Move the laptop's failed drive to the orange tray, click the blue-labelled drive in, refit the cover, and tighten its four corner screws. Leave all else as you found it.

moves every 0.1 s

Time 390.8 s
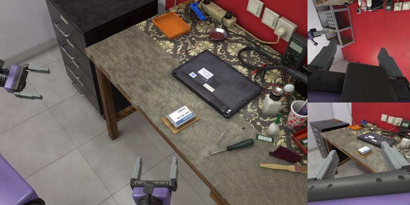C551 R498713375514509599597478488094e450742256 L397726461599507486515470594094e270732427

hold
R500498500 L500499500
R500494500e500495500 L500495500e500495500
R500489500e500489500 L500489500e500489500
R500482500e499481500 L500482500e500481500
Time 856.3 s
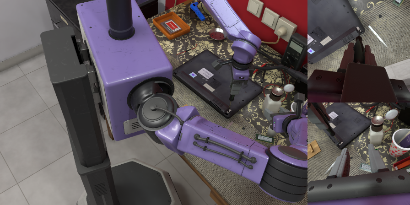C551 R598728430492558581599500510042e561648331 L570734459500600500495500400023e522653523

L500496500500496500500
L500496500500475500500
L500496499500451500500
L500498499500431500500e499511503
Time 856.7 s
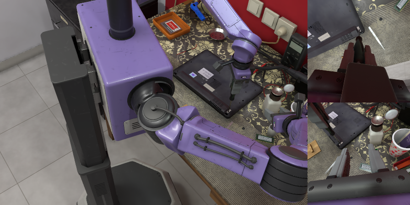C551 R598728430492558581599500510042e561648331 L570733459500600500515500401023e522653524

L500499500500421500500
L500500500500418500500
L500500500500416500500
L500500499500416500500e498518503
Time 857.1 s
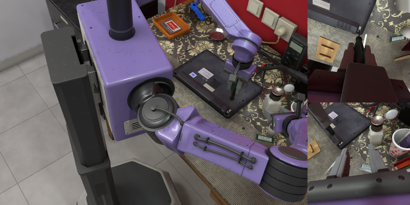C551 R598728430492558581599500510042e560648331 L570733459500600500584500446023e522657524

L500500499500416500500
L500500500500416501500
L500500500500416501500
L500500501500416500500
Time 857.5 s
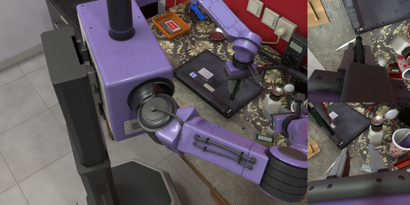C551 R598728430492558581599500510042e560648331 L570733458499600499595501531023e521663525

L500500500500416500500
L500500500501416500500e497522500
L500500500500416500500
L500500500500415501500
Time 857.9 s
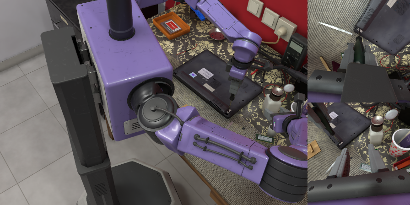C551 R598728430492558581599500510042e560648331 L570733458500600499535501594023e520669526

L500500500500415500500
L500500500500415501500
L500500500501416501500
L500500501501416501500
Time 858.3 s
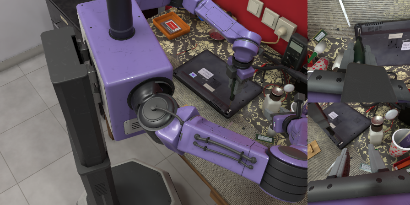C551 R598728430492558581599500510042e561648331 L570733458500600499458501591023e519675526

L500500501501416501500
L499500501500416500500e494525495
L499500500500416500500
L499500500500416500500
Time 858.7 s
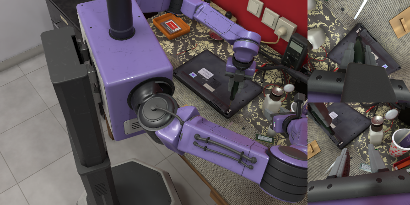C551 R598728430492558581599500510042e561648331 L570733459500600499401500513023e517682524

L499500500500416501500
L500500500500416501500
L500500500500420501500
L500500500501440500500
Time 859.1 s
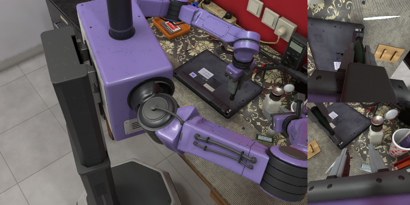C551 R598728430492558581599500510042e561648331 L570733459500600499427499431023e515689522

L499500500
hold
L500500500500495500500
hold
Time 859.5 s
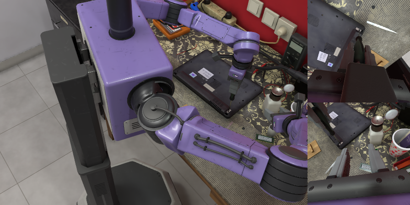C551 R598728430492558581599500510042e561648331 L570733459500600500451500413023e515691521

hold
L499500500
L499501501
L499503501
L500504501500504500500
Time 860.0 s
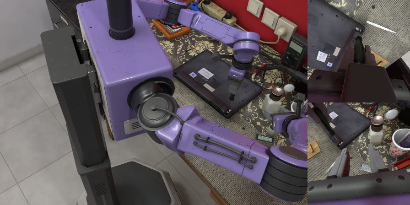C551 R598728430492558581599500510042e561648331 L570733459500600500452500412023e515692521

L500504500500524500500
L500502500500549500500
L500502500500569500500
L500502500500579499500
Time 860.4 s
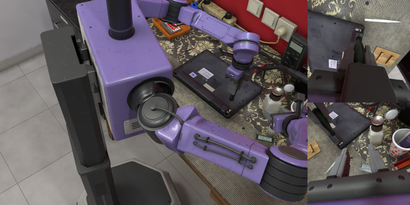C551 R598728430492558581599500510042e561648331 L570734459500600500422500437023e515689522

L500502500500582500500
L500502500500583500500e505480507
L500502500500584500500
L500502500500584499500
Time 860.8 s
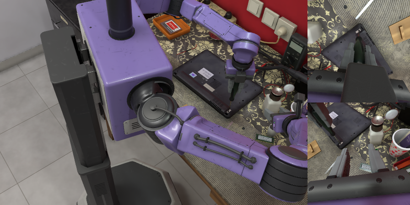C551 R598728430492558581599500510042e561648331 L570734459500600499400500508023e517682524

L500502500500584499500
L500502500500584499500
L500502500500584499500
L500502500500584499500
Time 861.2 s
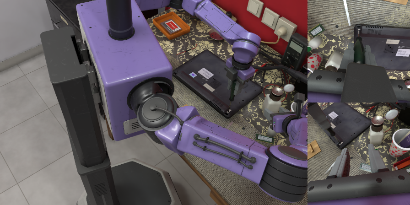C551 R598728430492558581599500510042e561648331 L570734458499600499454501589023e519675526

L500502500500584499500e505481499
L500502500500585499500
L500502500500585499500
L500502500500585499500
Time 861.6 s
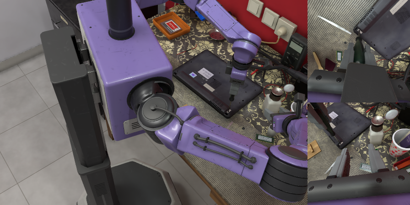C551 R598728430492558581599500510042e561648331 L570734458499600499541501591023e520668526

L500502500500584499500
L500502500500584499500e503484498
L500502500499584500500
L500502500499584500500
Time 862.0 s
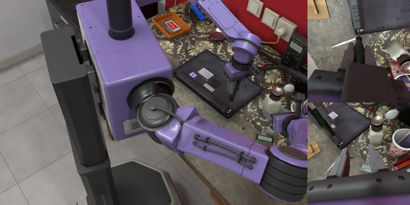C551 R598728430492558581599500510042e561648331 L569734459499600500597501525023e521662525

L500502500499584500500
L500502500500585499500
L500502500500585499500
L500502500500585499500e502487496
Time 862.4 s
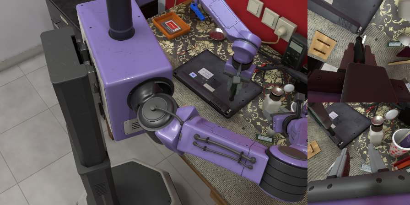C551 R598728430492558581599500510042e561648331 L569734459499600500580500440023e522657524

L500502500500584500500
L500502500500580500500
L500502500500560500500
hold
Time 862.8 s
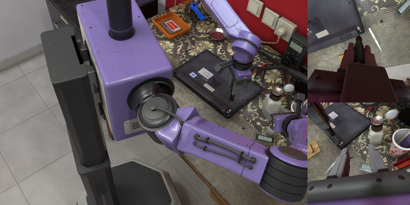C551 R598728430492558581599500510042e561648331 L570734459499600500517500401023e522653523

hold
hold
hold
hold
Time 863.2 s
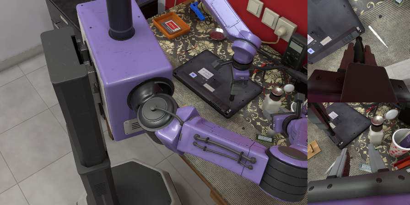C551 R598728430492558581599500510042e560648331 L570734459500600500496500400023e522653523

L500499500500500500500
L500497500500496500500
L499496500500475500500
L499496500500451500500
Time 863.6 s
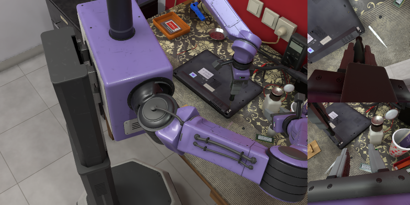C551 R598728430492558581599500510042e560648331 L570733459499600500501500400023e522652523

L499498499500431500500e498512505
L500499499500421500500
L500500500500417501500
L501500500500416501500
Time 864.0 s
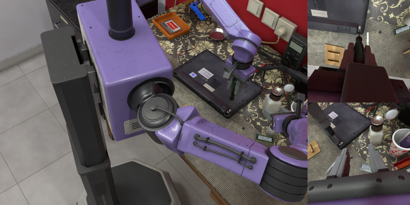C551 R598728430492558581599500510042e561648331 L570733459499600500570500429023e522656524

L500500500500416501500
L500499499500416500500e498517503
L500500500501416500500
L500500500501416500500
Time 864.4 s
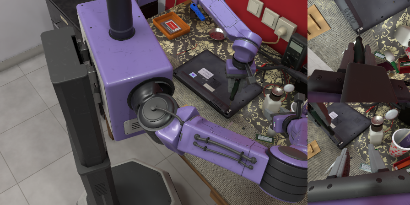C551 R598728430492558581599500510042e561648331 L570733458499600499600501499023e521661525

L500500500501416500500
L500500500500416500500
L500500500500416500500e496521502
L500500500500416501500
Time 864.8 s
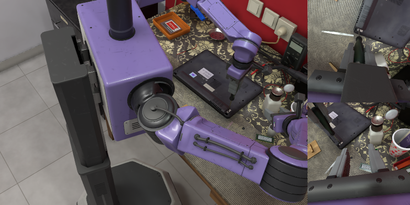C551 R598728430492558581599500510042e561648331 L570733458499600499564501577023e520666526

L500500500500416501500
L500500500500416501500
L500500500501416501500
L500500500501416500500
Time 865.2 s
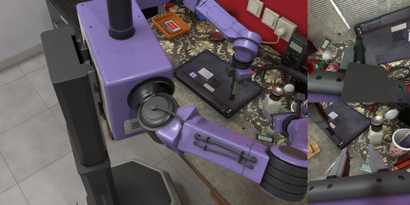C551 R598728430492558581599500510042e561648331 L570733458499600499469501595023e519672526

L500500501501415500500e495524497
L500500501500415500500
L499500501500415501500
L499500500500416501500
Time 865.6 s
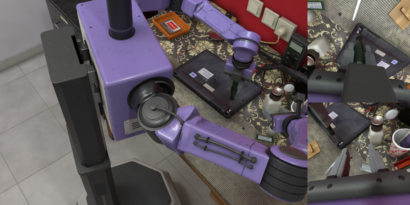C551 R598728430492558581599500510042e561648331 L570733459500600499411501545023e518680525

L499500500500416501500
L500500500501416501500
L500500500501416501500
L499500500501420501500
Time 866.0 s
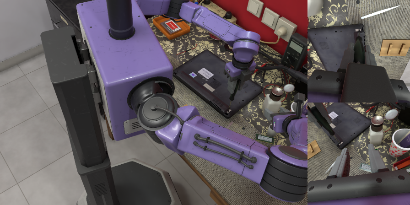C551 R598728430492558581599500510042e561648331 L570733459500600499414499448023e516686523

L499500500500441500500
L499500500500465500500
hold
hold
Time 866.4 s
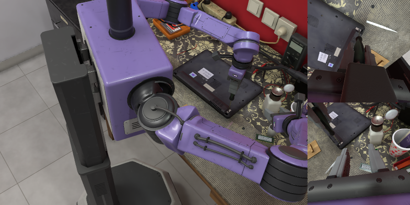C551 R598728430492558581599500510042e561648331 L570733459500600499450499414023e515691521

hold
L500500500500499500500
hold
hold
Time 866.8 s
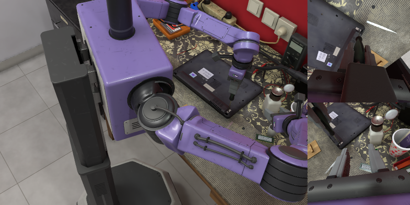C551 R598728430492558581599500510042e561648331 L570733459500600500452499412023e515691521

L501500500
L501501500
L501503500
L500504500500504500500
L500503500500525500500
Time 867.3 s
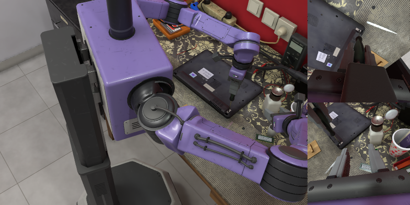C551 R598728430492558581599500510042e561648331 L570733459500600500452499412023e515691521

L500502500500549500500
L500502500500569499500
L500502500500579499500
L500502500500582499500e506480507
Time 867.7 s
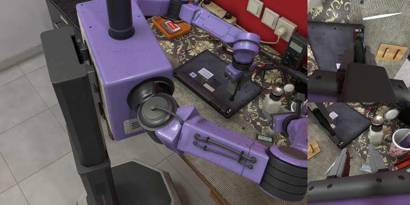C551 R598728430492558581599500510042e561648331 L570734458500600499411500455023e516686523

L500502500500584500500
L500502500500584500500
L500502500500584499500
L500502500500584499500
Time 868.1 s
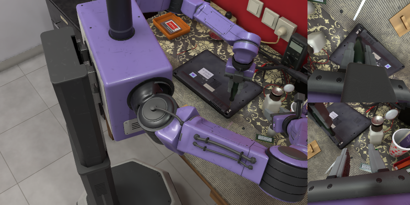C551 R598728430492558581599500510042e561648331 L570734458500600499405500530023e518679525

L500502500500584499500
L500502500500584499500
L500502500500584499500e504480501
L500502500500585499500
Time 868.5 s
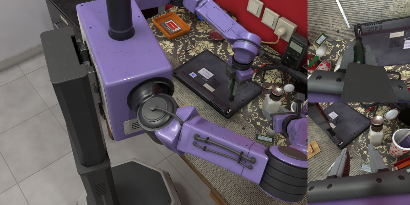C551 R598728430492558581599500510042e561648331 L570734458499600499475501597023e520672526

L500502500500585499500
L500502500500585499500
L500502500500584499500e502484500
L500502500499584499500
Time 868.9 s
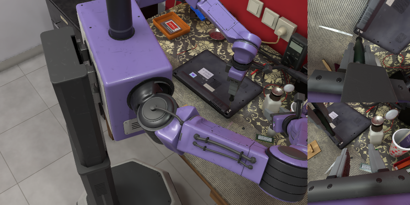C551 R598728430492558581599500510042e561648331 L569734458499600500560501580023e521666525

L500502500499584499500
L501502500499584499500
L501502500499585499500
L501502500500585499500
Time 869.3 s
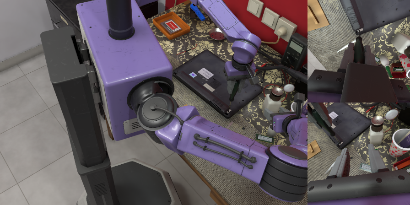C551 R598728430492558581599500510042e561648331 L569734459499600499600501504023e522660525

L501502500500585499500
L501502500500584499500e501488498
L501502501500584499500
L501502500500584499500
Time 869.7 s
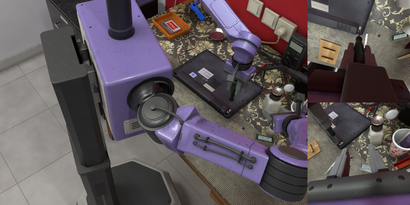C551 R598728430492558581599500510042e561648331 L569734459499600500565500424023e522656524

L501502500500580499500
L501502500500560499500
hold
L501502500500516500500
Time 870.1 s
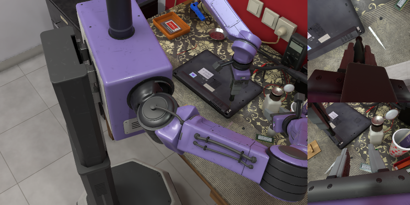C551 R598728430492558581599500510042e561648331 L570734459499600500500500400023e522652523

hold
hold
hold
hold
hold
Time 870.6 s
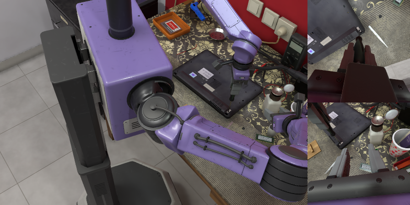C551 R598728430492558581599500510042e561648331 L570734459499600500495500400023e523652523

L500499500
L500496500500495499500
L500496500500474500500
L500496500500450500500
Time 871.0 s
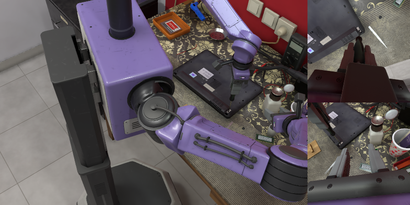C551 R598728430492558581599500510042e561648331 L570733459500600500501500400023e522652523

L499498500500431500500e499511503
L499499499500422500500
L499500499500418500500
L500500499500417500500
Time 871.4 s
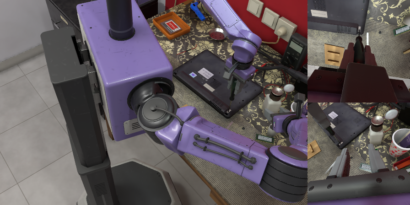C551 R598728430492558581599500510042e560648331 L570733459500600500570500429023e522655524

Re500499500 L500500500500416500500e498517504
L500500500500416500500
L500500500500416500500
L500500500500416500500
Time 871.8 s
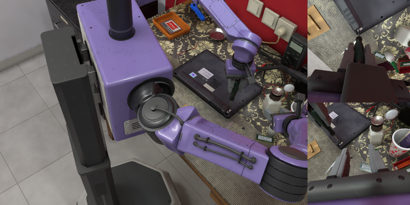C551 R598728430492558581599500510042e561648331 L570733458500600500600500510023e521660525

L500500499500416500500
L500500499500415500500
L500500500500415500500e498520500
L500500500500416500500
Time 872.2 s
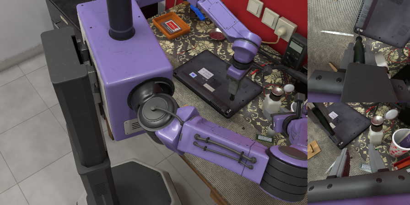C551 R598728430492558581599500510042e561648331 L570733458500600499554501584023e521665526

L500500500500416500500
L500500500500416500500
L500500500500416501500
L500500500500416501500e496523498
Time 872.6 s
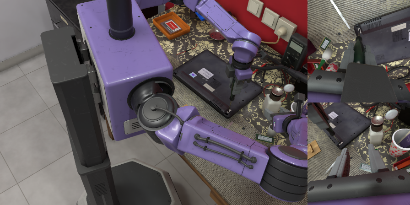C551 R598728430492558581599500510042e561648331 L570733458500600499469501595023e520671526

L500500501500416501500
L500500501500416500500
L500500501500415500500
L500500501500415500500
